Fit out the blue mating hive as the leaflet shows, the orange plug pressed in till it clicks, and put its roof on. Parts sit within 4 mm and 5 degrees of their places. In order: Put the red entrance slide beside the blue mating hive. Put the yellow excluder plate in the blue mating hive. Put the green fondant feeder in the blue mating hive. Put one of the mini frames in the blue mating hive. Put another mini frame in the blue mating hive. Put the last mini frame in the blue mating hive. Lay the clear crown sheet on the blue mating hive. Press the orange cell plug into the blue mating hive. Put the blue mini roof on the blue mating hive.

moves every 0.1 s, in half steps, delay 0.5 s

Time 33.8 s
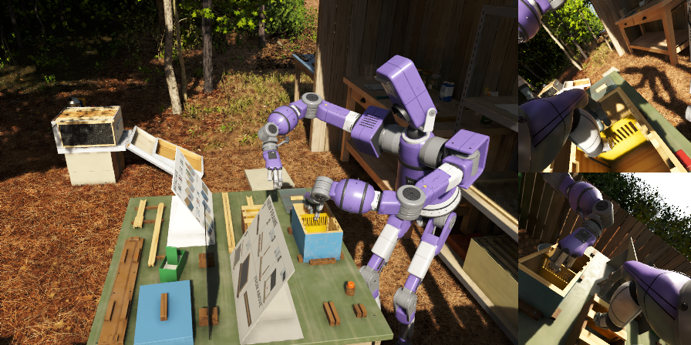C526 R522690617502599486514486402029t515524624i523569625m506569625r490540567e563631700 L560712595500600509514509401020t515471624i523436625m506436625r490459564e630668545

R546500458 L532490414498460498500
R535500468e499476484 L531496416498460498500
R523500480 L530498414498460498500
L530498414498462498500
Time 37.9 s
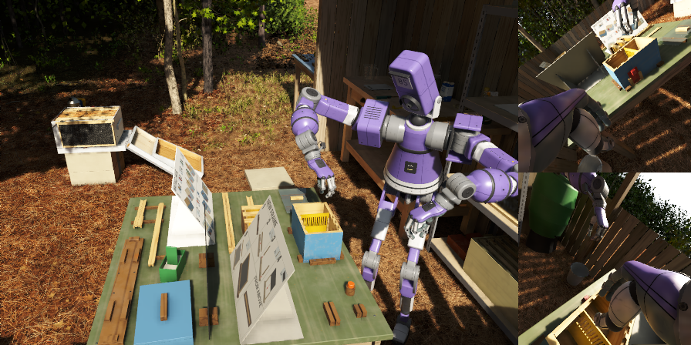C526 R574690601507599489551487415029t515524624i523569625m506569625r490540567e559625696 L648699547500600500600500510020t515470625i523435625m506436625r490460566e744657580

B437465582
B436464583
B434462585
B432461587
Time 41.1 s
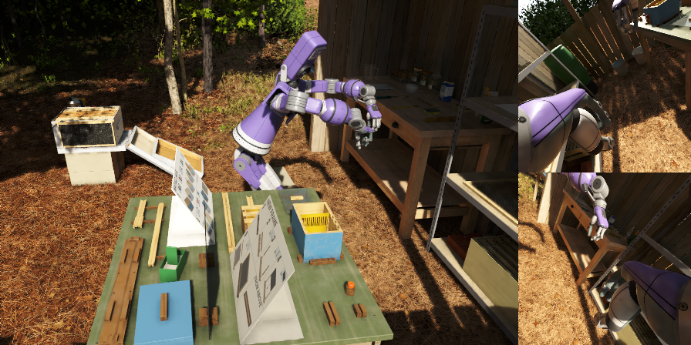C526 R633690728509599510567486573029t515524624i523569625m506569625r490540567e546625687 L663699815501600500462500593020t515470625i523435625m506436625r490460566e607657897

B473486534
B477488530
B479490526
B483492522
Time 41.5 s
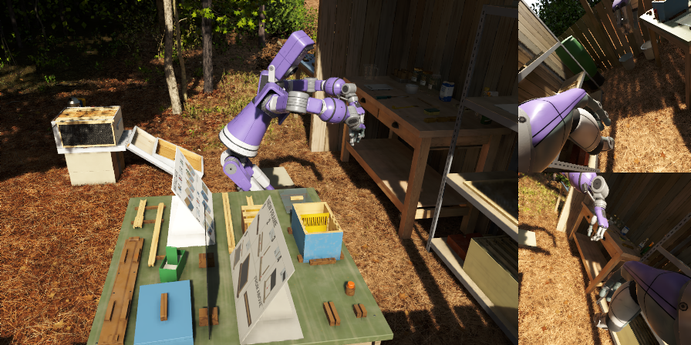C526 R626690739508599511556486582029t515524624i523569625m506569625r490540567e546625686 L644699829501600500449500586020t515470625i523435625m506436625r490460566e577657902

B487493517
B490495512
B494497507
B497499503
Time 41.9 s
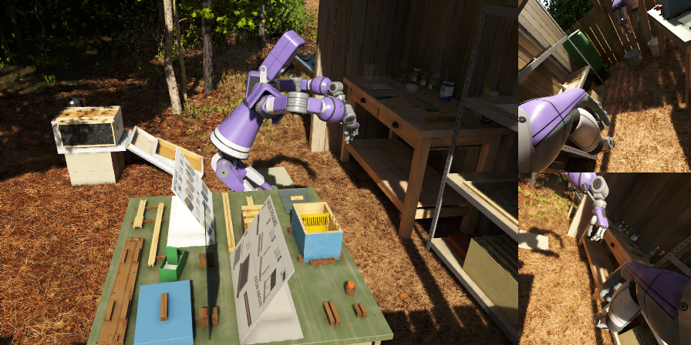C526 R621690745507599512548486587029t515524624i523569625m506569625r490540567e546625685 L630699837500600500441500581020t515470625i523435625m506436625r490460566e558657903

B496500501
B490500500
B482500500
B473500500
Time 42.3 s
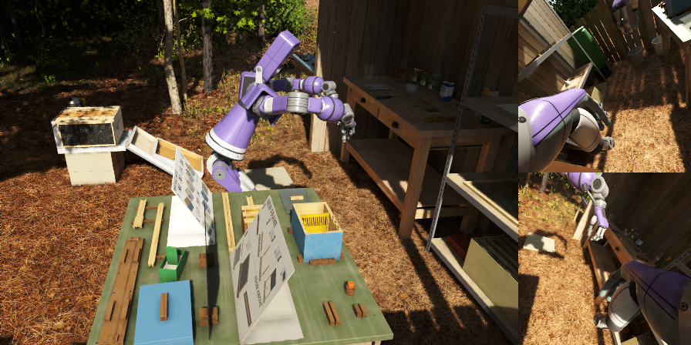C526 R618690748506599512544486589029t515524624i523569625m506569625r490540567e546625684 L623699840500600500438500578020t515470625i523435625m506436625r490460566e550657903

B466500500
B459500499
B454500499
B447500499
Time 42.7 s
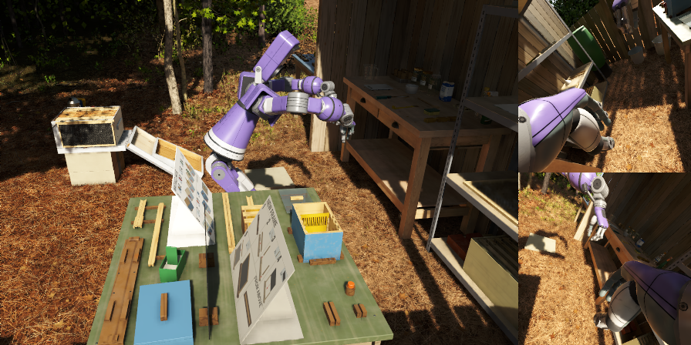C526 R616690748506599512543486589029t515524624i523569625m506569625r490540567e543625684 L621699840500600500438500578020t515470625i523435625m506436625r490460566e546657903

B441500499
B437500499
B433500499
B429500499
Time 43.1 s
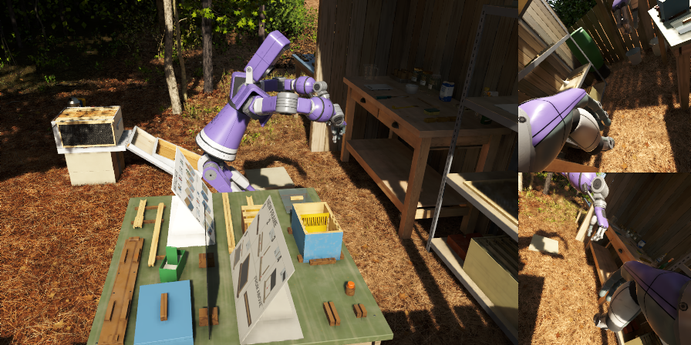C526 R601690746506599512544486589029t515524624i523569625m506569625r490540567e527625682 L606699838500600500438500578020t515470625i523435625m506436625r490460566e530657900

B428500499
B425500499
B423500499
B423500499
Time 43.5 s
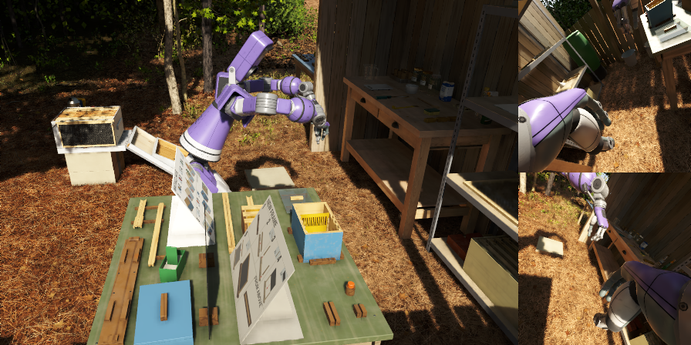C526 R577690742506599512544486589029t515524624i523569625m506569625r490540567e501625678 L582699834500600500438500578020t515470625i523435625m506436625r490460566e505657897

L498498500 B424500499
B426500499
B428500499
B432500500
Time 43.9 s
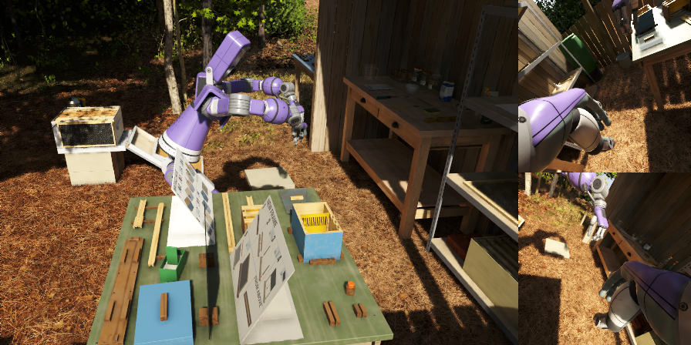C526 R547690738506599512544486589029t515524624i523569625m506569625r490540567e471625674 L552699830500600500438500579020t515470625i523435625m506436625r490460566e475657893

B434500500
B439500499
B444500499
B451500499
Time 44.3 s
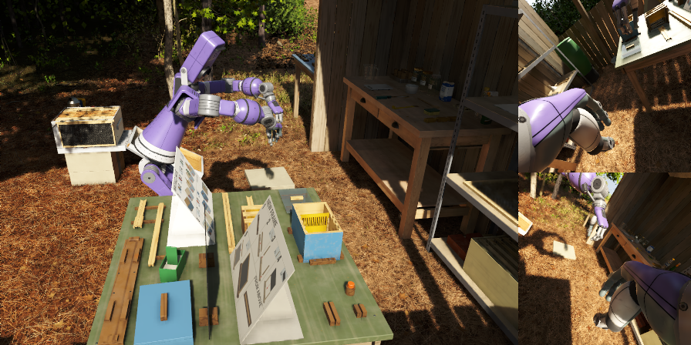C526 R515690734506599512544486589029t515524624i523569625m506569625r490540567e440625670 L521699826500600500438500579020t515470625i523435625m506436625r490460566e445657889

B456500499
B462500499
B469500500
B478500500
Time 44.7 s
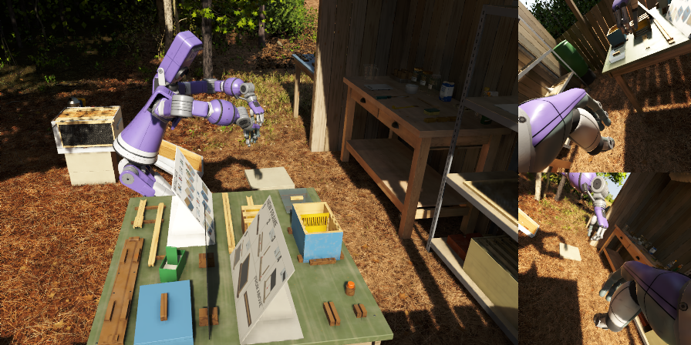C526 R489690731506599512544486589029t515524624i523569625m506569625r490540567e414625667 L494699822501600500438500579020t515470625i523435625m506436625r490460566e419657886

B485500500
B492500500
B496500503
B494499509
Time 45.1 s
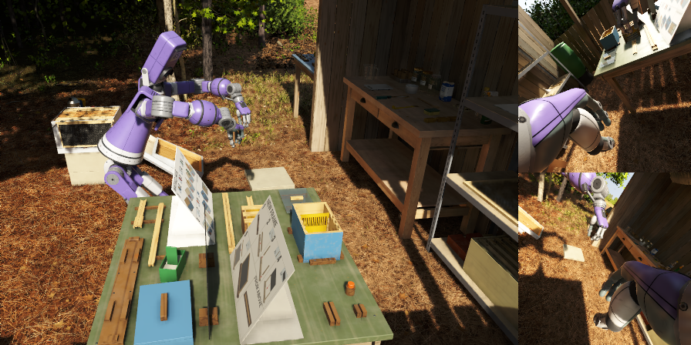C526 R471690728506599512545486588029t515524624i523569625m506569625r490540567e398625665 L477699820501600500439500579020t515470625i523435625m506436625r490460566e404657884

B487498517
B480497525
B473496534
B468495542
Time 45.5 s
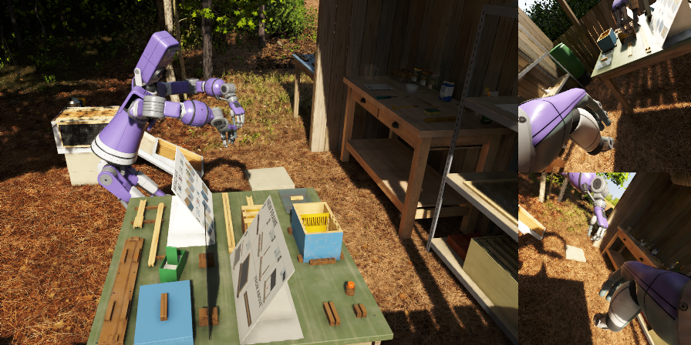C526 R466690728506599512545486588029t515524624i523569625m506569625r490540567e394625664 L472699819501600500439500579020t515470625i523435625m506436625r490460566e399657883

B463493549
B458492556
B453491562
B448490569
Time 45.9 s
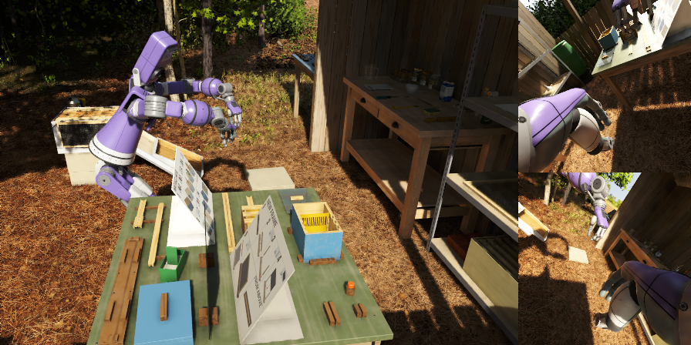C526 R463690733505599513540486591029t515524624i523569625m506569625r490540567e394625667 L464699825500600500434500575020t515470625i523435625m506436625r490460566e385657885

B446489572
B442488577
B439487582
B437487585
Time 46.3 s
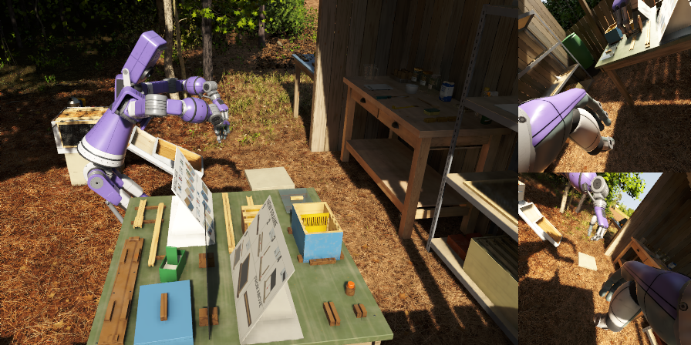C526 R453690747503599513526486596029t515524624i523569625m506569625r490540567e394625672 L440699838500600500424500565020t515470625i523435625m506436625r490460566e351657886

B436486585
B435486586
B434486588
B435486587
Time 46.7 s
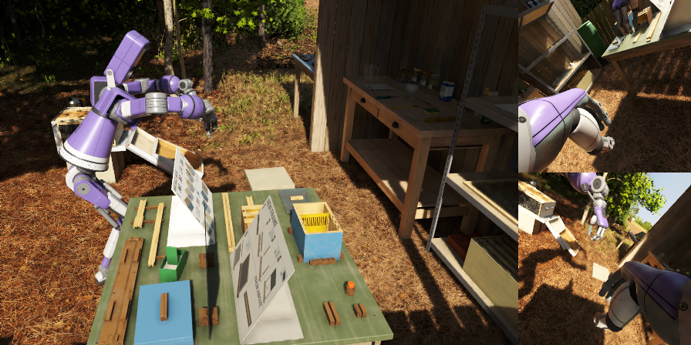C526 R434690765500599513505487599029t515524624i523569625m506569625r490540567e393625678 L403699851500600500412500548020t515470625i523435625m506436625r490460566e304657878

B435486587
B437486586
B439487582
B443488576
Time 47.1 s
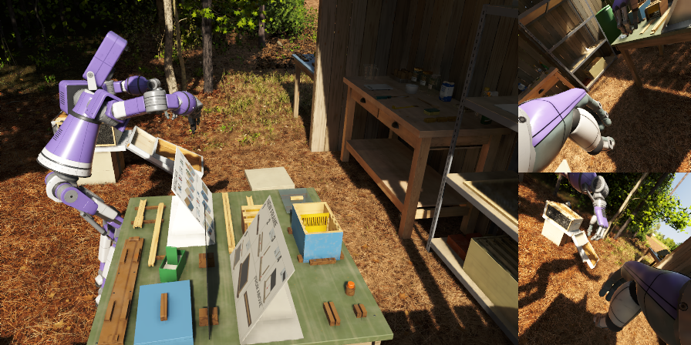C526 R408690779497599513481487597029t515524624i523569625m506569625r490540567e390625685 L356699855500600500403500524020t515470625i523435625m506436625r490460566e254657857

B446489572
B449490568
B453491562
B458492556
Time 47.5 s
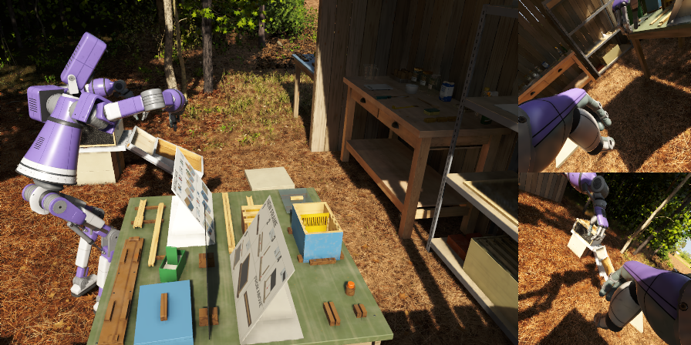C526 R380690787494599512457487589029t515524624i523569625m506569625r490540567e385625691 L311699848500600500400500500020t515470625i523435625m506436625r490460566e212657825

B464494548
B469495541
B475496534
B481497526
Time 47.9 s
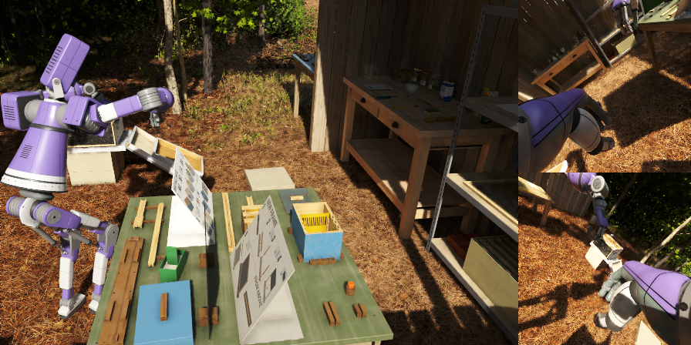C526 R356690788492599511440487579029t515524624i523569625m506569625r490540567e380625695 L276699833500600500402500480020t515470625i523435625m506436625r490460566e184657792

B488498517
B494499508
B495499498
B490496487
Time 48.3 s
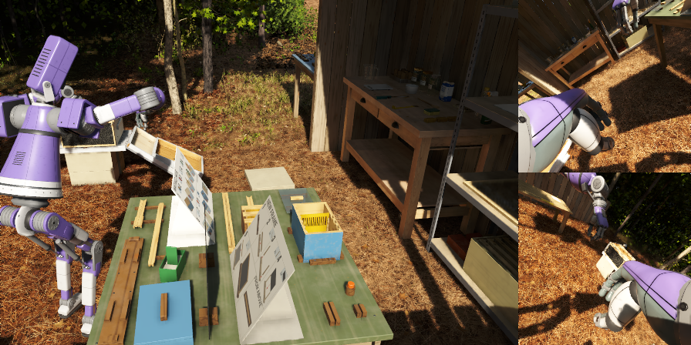C526 R340690785490599510430486570029t515524624i523569625m506569625r490540567e377625697 L255699820500600500406500467020t515470625i523435625m506436625r490460566e170657769

B480492476
B469487464
B459483453
B452481444
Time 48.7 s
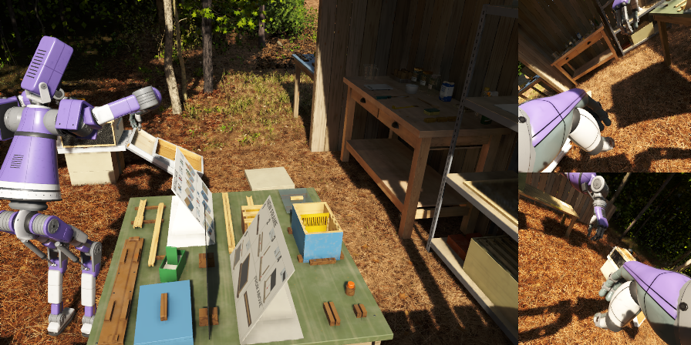C526 R335690784490599509427486567029t515524624i523569625m506569625r490540567e376625697 L249699815500600501407500463020t515470625i523435625m506436625r490460566e168657763

B445479437
B440478431
B435476425
B434476423
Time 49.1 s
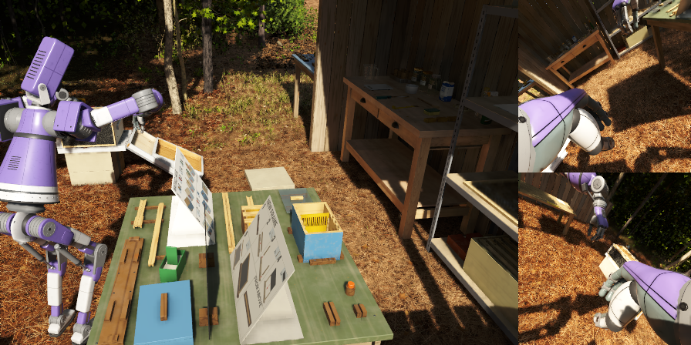C526 R346690768491599510433487573029t515524624i523569625m506569625r490540567e381625673 L262699806500600500405500470020t515470625i523435625m506436625r490460566e179657759

B433475421
B435476424
B437477426
B441478431
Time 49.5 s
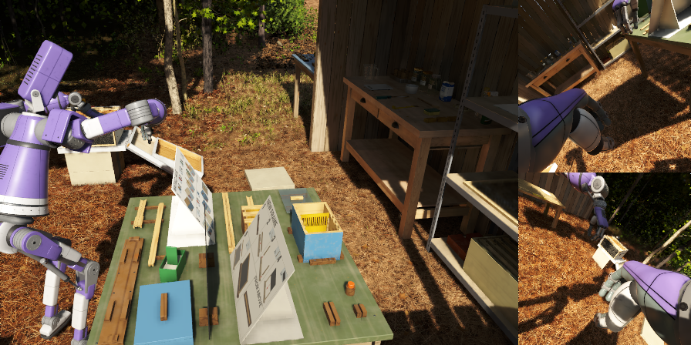C526 R366690725492599512447486584029t515524624i523569625m506569625r490540567e383625623 L291699778500600500401500488020t515470625i523435625m506436625r490460566e202657746

B447480438
B454482446
B462485455
B471488466
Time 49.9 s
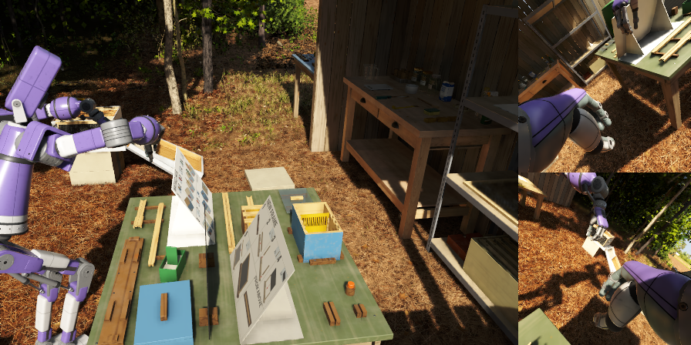C526 R380690670495599513467486593029t515524624i523569625m506569625r490540567e373625567 L318699738500600500401500511020t515470625i523435625m506436625r490460566e224657727

B481492477
B491496489
hold
hold
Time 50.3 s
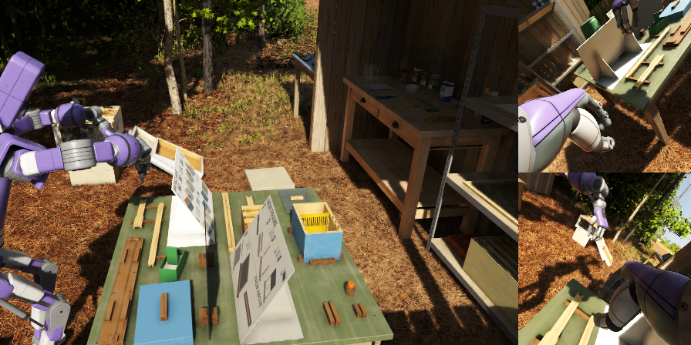C526 R381690625498599514484486598029t515524624i523569625m506569625r490540567e358625528 L332699703500600501404500528020t515470625i523435625m506436625r490460566e237657711

hold
hold
hold
hold
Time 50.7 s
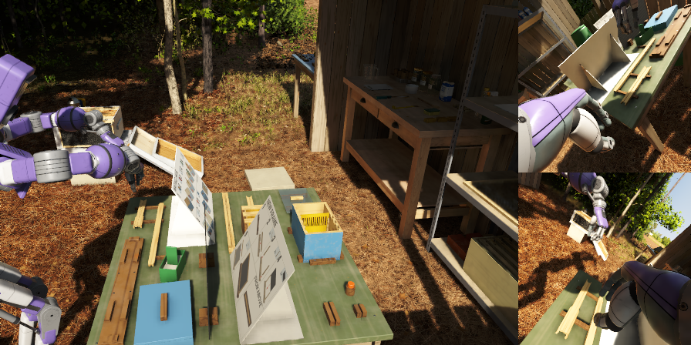C526 R380690611499599514490486598029t515524624i523569625m506569625r490540567e353625519 L335699691500600501406500533020t515470625i523435625m506436625r490460566e239657706

hold
R520500472498502500500t500503500i500497500m500496500
R539500443496506501500t500505500i500499500m500498500r500500499
R554500420496508501500t501519495i499492498m500492497r500500497
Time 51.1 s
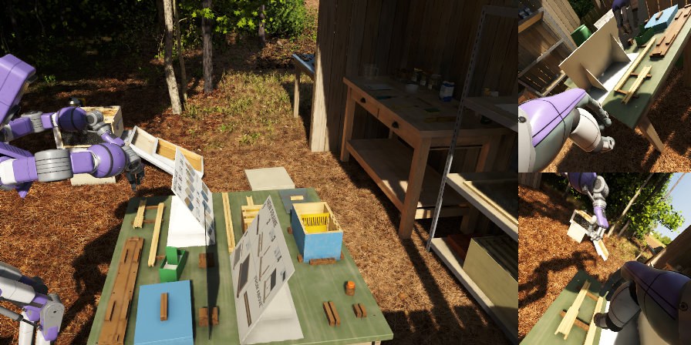C526 R380690611498599514489486598029t515524624i523569625m506569625r490540567e353625519 L335699692500600500406500533020t515470625i523435625m506436625r490460566e239657706

R559502415496508499500t500502500i500498500m500499500r500500499
R562504413494508499500t501509497i500495499m500495498r500500499
R562506411494508499500t499492503i501503502m500502502r500500502
R561506413494506499500t500502500i500499500m500499500r500500501
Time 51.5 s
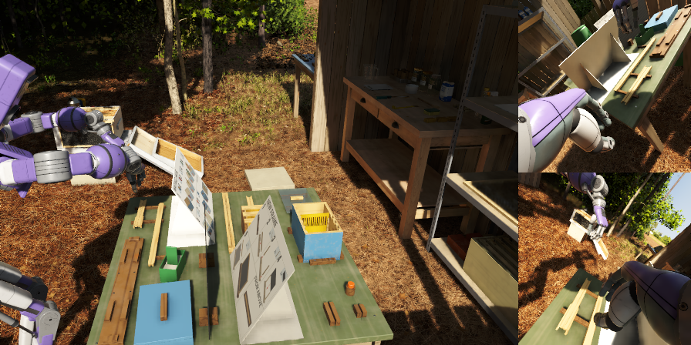C526 R384690606498599513491487599025t515527624i523567625m506566625r490540566e352627516 L335699692500600500406500533020t515470625i523435625m506436625r490460566e239657706

R562510411494508499500t499493502i500502501m500503502e494510489
R561512413492508501500e497506496
R561514415494508499500e502506502
R561520413494508499500
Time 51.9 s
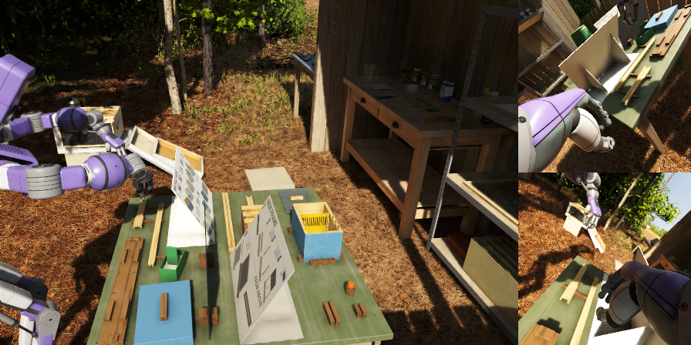C526 R396691588500600510497490599012t516536622i523563624m506562624r490540565e349634508 L335699692500600500406500533020t515470625i523435625m506436625r490460566e239657706

R561522415494508499500
R559524415492508501500
R560530419492508501500
R553536428494506499500e526520534
